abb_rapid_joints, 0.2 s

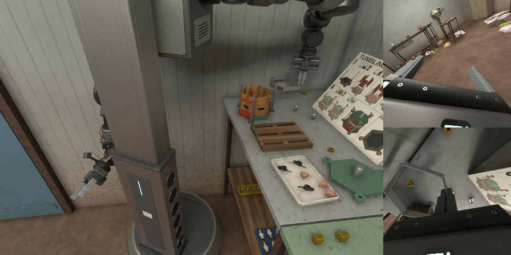R joints 78 49 -102 68 -67 0 -70, 545 -487 973, 1 0 -100, -1 -100 0, 3. L joints -4 -4 137 16 58 39 -159, -285 219 747, -99 -1 -14, 8 77 -63, 110. Torso joints 930. Base. Camera -580 -435 1422, 74 37 -57, 42 -91 -5
T_ROB_R: MoveAbsJ [77.5,49.5,-102.2,68.4,-66.6,-0.1,-69.7], vmax, fine, tool0;
T_ROB_R: g_MoveTo 2.5;
T_ROB_L: MoveAbsJ [-4.2,-3.9,137.3,16.4,58.3,39.2,-159.3], vmax, fine, tool0;
T_ROB_L: g_MoveTo 110.0;
Set_torso [929.9];
Set_base [0.0,0.0,0.0];

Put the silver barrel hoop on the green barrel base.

T_ROB_R: MoveAbsJ [82.6,54.3,-100.2,81.8,-73.3,-1.9,-62.2], vmax, fine, tool0;
T_ROB_R: g_MoveTo 0.1;
